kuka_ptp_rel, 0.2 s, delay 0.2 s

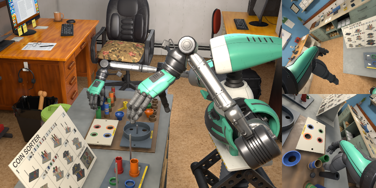R joints 77 53 -58 44 104 -80 -70, 590 -442 91, -1 0 -100, 57 82 -1, 42, tips 15 19 125, 24 75 125, 7 76 125, -10 40 66, -22 39 59. L joints 140 64 -81 96 -92 110 -136, 424 331 481, 0 -1 -100, -96 -26 0, 96, tips 15 12 123, 21 -106 124, 4 -106 125, -13 -107 122, -28 -104 102. Torso joints 267. Base. Camera 548 1185 977, -10 -89 -45, -99 11 1

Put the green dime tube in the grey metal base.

R: PTP_REL {A1 -0.57, A2 -0.21, A3 0.14, A4 -0.27, A5 0.02, A6 0.43, A7 -0.41}
R: GRIP(40.0)
R: SET_little({little_x -0.9, little_y 0.0, little_z 0.5})
